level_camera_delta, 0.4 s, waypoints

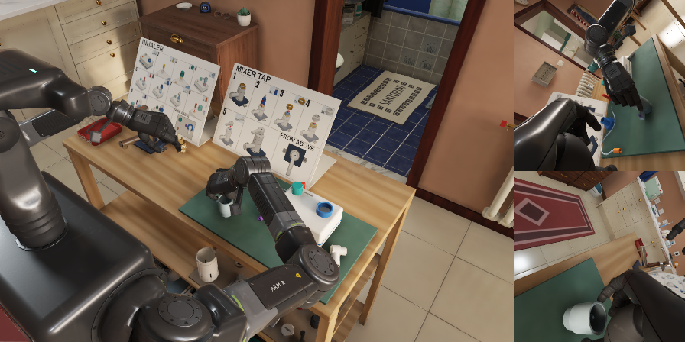R -100 814 793, 10 94 34, -96 0 28, 35, tips 15 11 125, 15 79 126, 7 43 74, -10 41 65, -22 39 60. L -258 681 867, 30 93 20, -94 25 23, 34, tips 15 -13 124, 15 -80 125, 6 -44 74, -10 -40 66, -22 -39 60. Base. Camera 883, 0 66 75, 100 1 0

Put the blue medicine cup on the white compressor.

R500503500500500500491t500506500i500492500m500501499l500500500 L500500500500500500501t501500500i500500500m500500500r500500500l500500500 B500500500
